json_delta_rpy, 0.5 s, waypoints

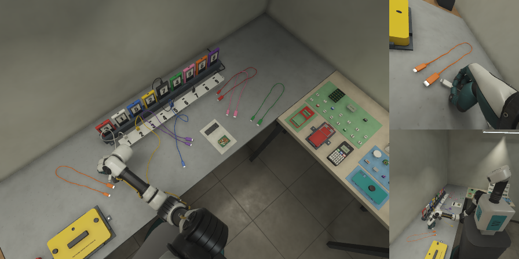R 510 -131 -2, -8 11 -99, 81 58 0, 0, tips 18 38 106, 20 52 108, 7 43 66, -10 40 58, -21 41 53. Base. Camera 49 -180 1143, 22 -31 -93, -81 -59 1

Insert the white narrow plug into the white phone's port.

{"arm": {"position": {"x": 10.7, "y": -14.5, "z": 34.0}, "rotation": {"roll": 0.4, "pitch": 0.1, "yaw": -0.4}, "thumb": {"thumb_x": 1.1, "thumb_y": 11.3, "thumb_z": -6.6}, "index": {"index_x": 1.6, "index_y": -10.9, "index_z": -6.9}, "middle": {"middle_x": 0.0, "middle_y": 1.0, "middle_z": -2.0}, "ring": {"ring_x": -0.6, "ring_y": 1.6, "ring_z": -1.9}, "little": {"little_x": -0.1, "little_y": 1.5, "little_z": -2.7}}, "base": {"forward": 0.3, "left": 0.4, "turn_left": 0.0}}
